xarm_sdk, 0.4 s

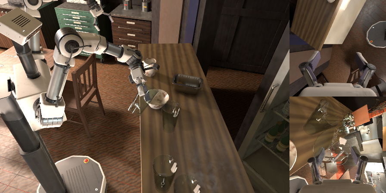R 480 -435 156, -18 -89 -41, -49 -28 82, 76. L 555 264 207, 34 -38 -86, -93 -2 -36, 96. Camera 146 -1063 779, 35 67 -66, 88 -47 0
right.set_servo_cartesian([480.3, -435.3, 156.0, 116.6, -23.1, -22.3])
right.set_gripper_position(673)
left.set_servo_cartesian([555.2, 263.8, 207.5, -157.6, -21.3, -97.3])
left.set_gripper_position(850)

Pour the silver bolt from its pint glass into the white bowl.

right.set_servo_cartesian([493.5, -407.3, 127.3, 109.7, -15.2, -14.6])
right.set_gripper_position(587)
left.set_servo_cartesian([555.3, 264.7, 207.3, -157.5, -21.4, -97.3])
